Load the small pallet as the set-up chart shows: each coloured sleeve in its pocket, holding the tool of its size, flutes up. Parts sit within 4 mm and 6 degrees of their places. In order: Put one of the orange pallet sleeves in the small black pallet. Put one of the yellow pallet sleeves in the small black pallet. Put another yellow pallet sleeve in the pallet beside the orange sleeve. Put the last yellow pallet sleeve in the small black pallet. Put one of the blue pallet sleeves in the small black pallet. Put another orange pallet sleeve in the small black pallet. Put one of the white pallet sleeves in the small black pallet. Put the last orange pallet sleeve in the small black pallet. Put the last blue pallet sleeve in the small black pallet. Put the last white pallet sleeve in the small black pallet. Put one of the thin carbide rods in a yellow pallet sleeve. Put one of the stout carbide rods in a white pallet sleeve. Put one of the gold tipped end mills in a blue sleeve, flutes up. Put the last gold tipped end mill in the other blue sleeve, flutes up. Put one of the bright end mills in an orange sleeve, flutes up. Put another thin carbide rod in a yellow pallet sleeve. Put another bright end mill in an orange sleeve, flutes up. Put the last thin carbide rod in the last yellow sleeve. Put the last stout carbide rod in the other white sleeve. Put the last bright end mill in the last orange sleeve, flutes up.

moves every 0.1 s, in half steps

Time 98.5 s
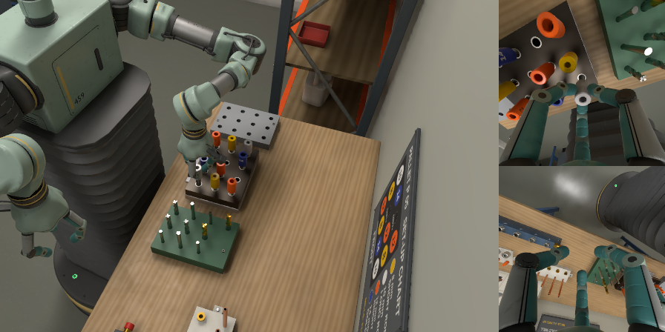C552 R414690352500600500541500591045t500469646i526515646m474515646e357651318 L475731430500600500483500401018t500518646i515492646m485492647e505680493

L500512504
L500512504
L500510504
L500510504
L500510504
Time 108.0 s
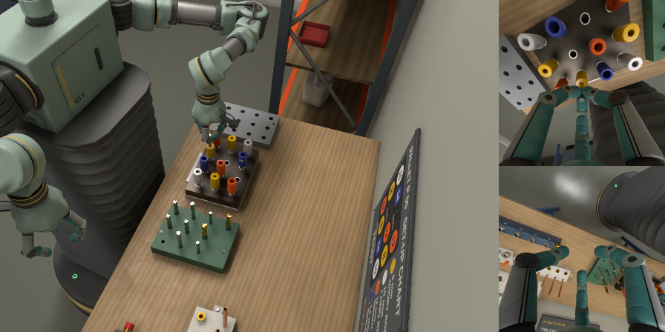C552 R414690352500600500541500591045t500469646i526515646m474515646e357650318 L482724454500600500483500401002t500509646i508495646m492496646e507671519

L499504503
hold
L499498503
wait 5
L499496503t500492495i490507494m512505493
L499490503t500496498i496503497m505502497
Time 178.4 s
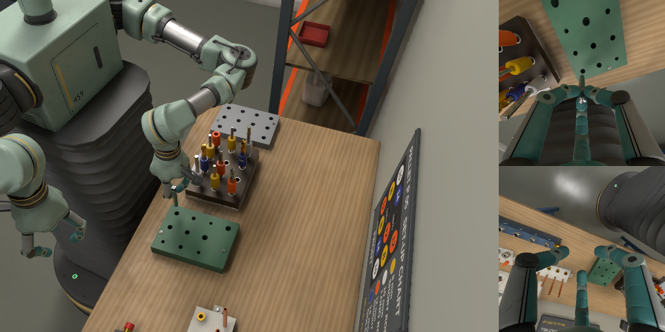C552 R414690352500600500541500591045t500469646i526515646m474515646e357650318 L462721408500600500487500401006t500512646i510494646m491495646e499669468

L522360562500482500500e529416547
L529374583500484500500e531424565
L540398607500482500500
L547424623502484499500
L553452634502482499500
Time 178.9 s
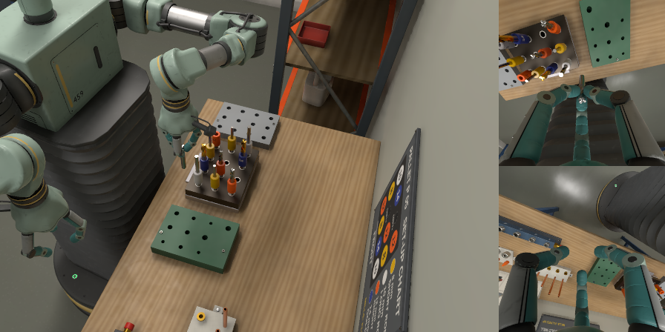C552 R414690352500600500541500591045t500469646i526515646m474515646e357650318 L468698424500600499499499400006t500512646i510494646m491495646e506655482

L556474641502484499500
L556494643500484500500
L555512644501484502500e507518666
L553530640501482502500e494534665
L550546633502482499500
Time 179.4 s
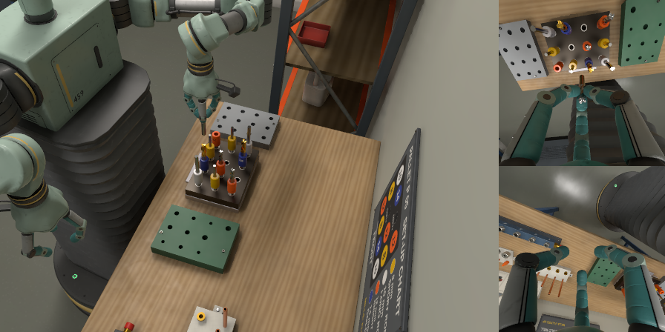C552 R414689353500600500541500591045t500469646i526515646m474515646e356650318 L480697451500600499510499401006t500512646i510494646m491495646e509655513

L540568607502482499500
L527580577502484499500
L514576544500484500500
L506558521500484500500
L501534508
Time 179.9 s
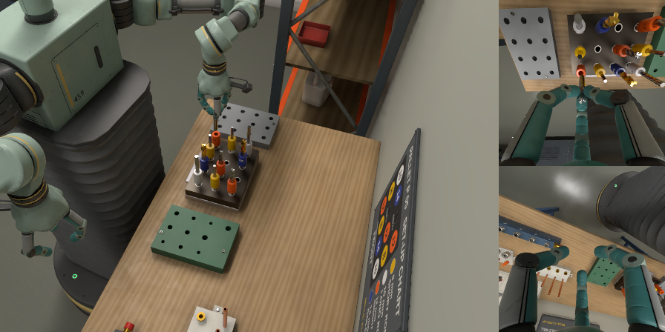C552 R414689353500600500541500591045t500469646i526515646m474515646e356650318 L486711466500600500521500402006t500512646i510494646m491495646e505664532

hold
hold
hold
hold
L499500503
L499502503
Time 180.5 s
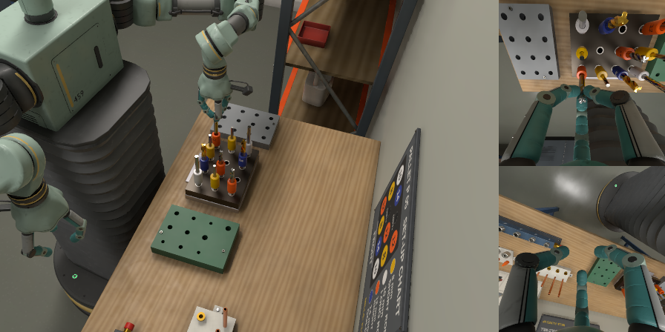C552 R414690353500600500541500591045t500469646i526515646m474515646e356650318 L486713466500600500524500403006t500512646i510494646m491495646e505666533

L500504504
L500506504
L499508503
L499510503
L498510501
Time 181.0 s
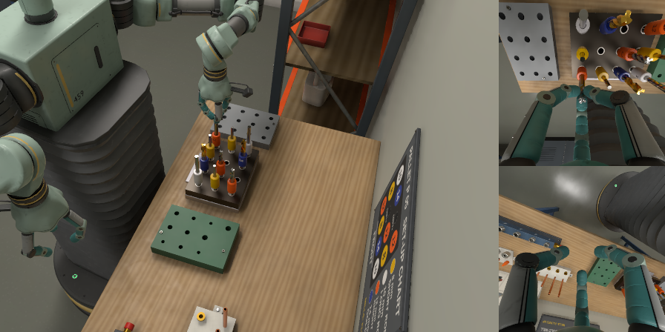C552 R414690353500600500541500591045t500469646i526515646m474515646e356650318 L486715466500600500524500403006t500512646i510494646m491495646e505667533

L496512501
L496512501
L497512503
L499512503
L499512503
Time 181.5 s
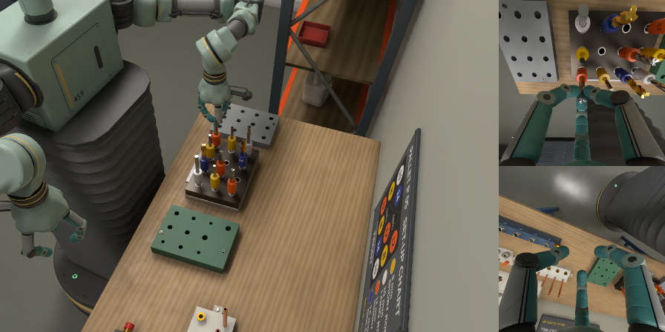C552 R414690353500600500541500591045t500469646i526515646m474515646e356650318 L486718466500600500524500403006t500512646i510494646m491495646e504669533

L497512503
L497512503
L497512503
L498512501
L498512501
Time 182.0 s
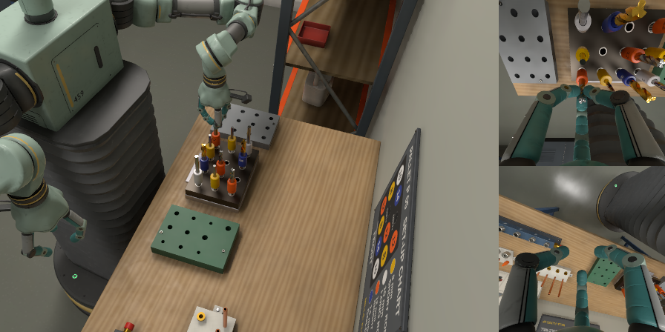C552 R414690353500600500541500591045t500469646i526515646m474515646e356650318 L486721466500600500524500403006t500512646i510494646m491495646e504671534

L498514501
L499514503
L499512503
L499510503
hold
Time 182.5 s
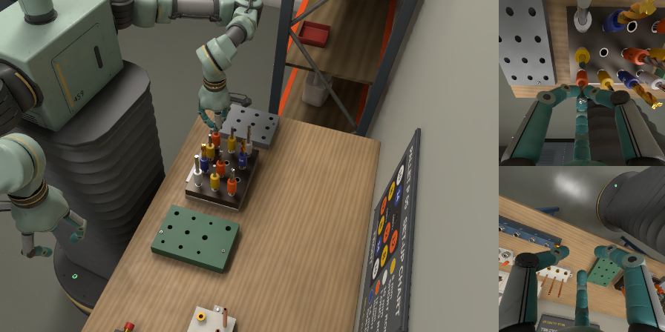C552 R414690353500600500541500591045t500469646i526515646m474515646e356650318 L486724466500600500524500403006t500512646i510494646m491495646e503672534

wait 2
L499498503t500495498i493504497m507504497
L499492503t500501500i499500500m501500500
L499468503t500502500i501499500m499499500
L500440506t500503500i502499500m498499500
L505410519t500503499i503498499m497498499
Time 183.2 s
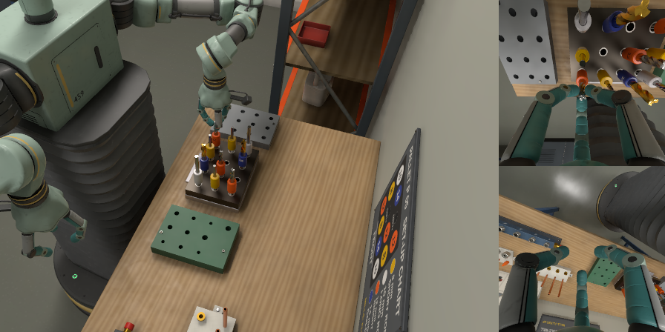C552 R414690353500600500541500591045t500469646i526515646m474515646e356650318 L486720466500600500524500403010t500514646i511493647m489494647e504670534

L512396538t500507500i507496500m492495500
L518392559t500515500i514492500m485492500
L524396574t500516500i515491500m484491500
L528404586t500512500
L531414587
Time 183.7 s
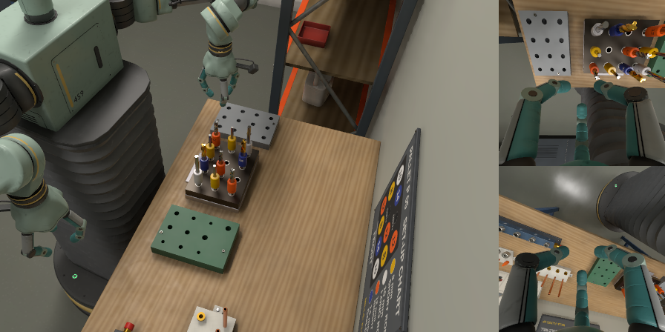C552 R414690353500600500541500591045t500469646i526515646m474515646e356650318 L489701477500600500524500403045t500531646i526485646m474485646e501656545

L529430581
L525450572
L518476553
L511498534
hold
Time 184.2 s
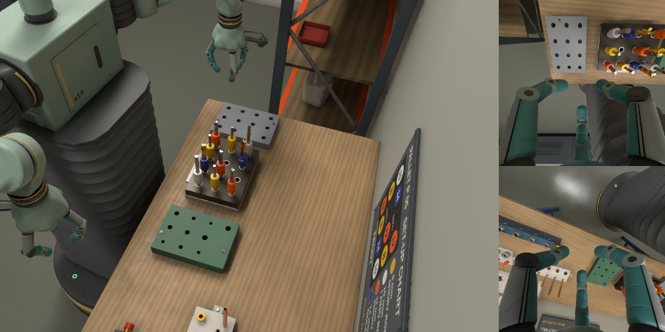C552 R414689353500600500541500591045t500469646i526515646m474515646e356650318 L494692490500600499524499403050t500533646i528483646m471483646e494650558

hold
hold
hold
hold
hold
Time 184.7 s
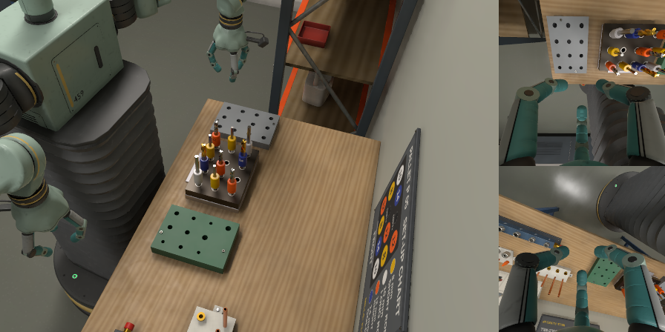C552 R414690353500600500541500591045t500469646i526515646m474515646e357650318 L495693490500600500524500403050t500533646i528483646m471483646e493651558

L496498501
hold
hold
hold
hold
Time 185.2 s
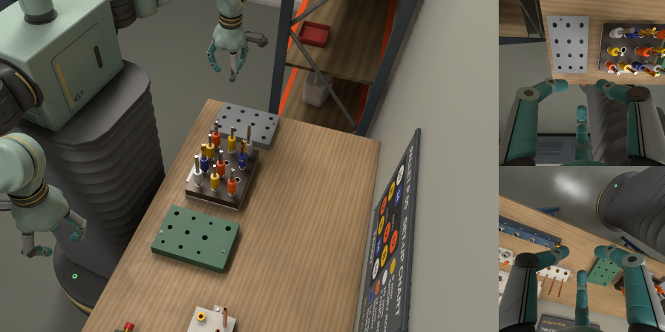C552 R414689353500600500541500591045t500469646i526515646m474515646e357650318 L495693490500600500524500403050t500533646i528483646m471483646e493651558

done
